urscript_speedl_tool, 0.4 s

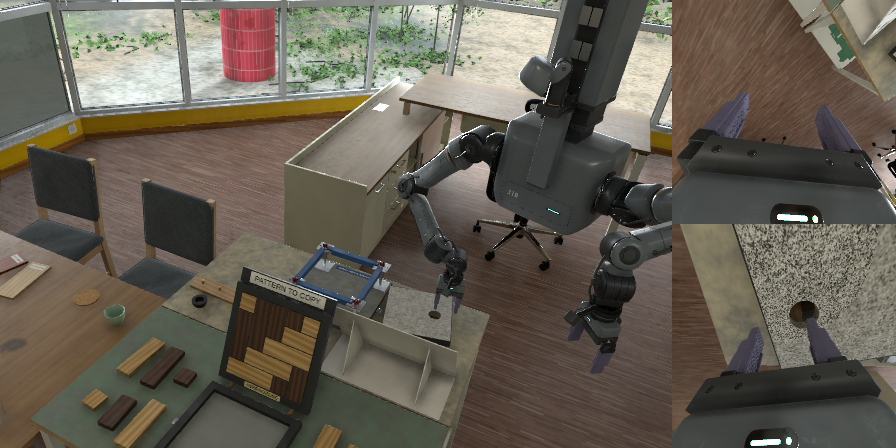R 472 1318 1482, -1 100 -1, -97 -1 24, 62. L 650 941 918, 0 100 0, -14 0 99, 94. Base. Camera 1413, 3 55 83, 100 -5 0

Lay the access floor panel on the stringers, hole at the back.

speedl(in_tool([0.007, -0.016, 0.006, 0.01, -0.01, -0.05]), a=5) # right
rq_move(88) # right
speedl(in_tool([0.000, 0.000, 0.000, 0.00, 0.00, 0.00]), a=5) # left
rq_move(0) # left
set_base([0.000, 0.000, 0.000])
